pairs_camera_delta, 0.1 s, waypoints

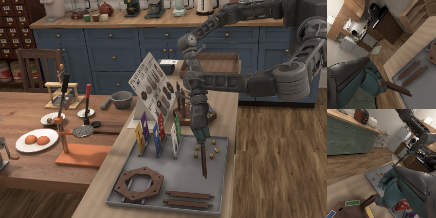R 171 -110 1771, 9 87 48, 22 45 -86, 28, tips 15 26 124, 24 68 125, 6 68 125, -10 40 66. L 145 118 1331, 33 85 41, 21 -49 85, 0, tips 15 -35 124, 16 -57 125, 7 -44 68, -10 -41 60. Base. Camera 988, -7 -87 -48

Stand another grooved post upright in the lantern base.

R: position x=+0 y=-6 z=-3 rotation rx=-0.1 ry=+0.1 rz=-0.1 grip=+1 thumb thumb_x=-1 thumb_y=-1 thumb_z=+0 index index_x=+0 index_y=+0 index_z=+0 middle middle_x=+0 middle_y=+0 middle_z=+0 ring ring_x=+0 ring_y=+0 ring_z=-1 | L: position x=+0 y=-1 z=-1 rotation rx=+0.1 ry=-0.1 rz=+0.0 grip=-1 thumb thumb_x=+0 thumb_y=-3 thumb_z=-1 index index_x=+0 index_y=+3 index_z=-1 middle middle_x=+0 middle_y=+0 middle_z=+0 ring ring_x=+0 ring_y=+0 ring_z=+0 | base forward=+0 left=+0 turn_left=+0.0
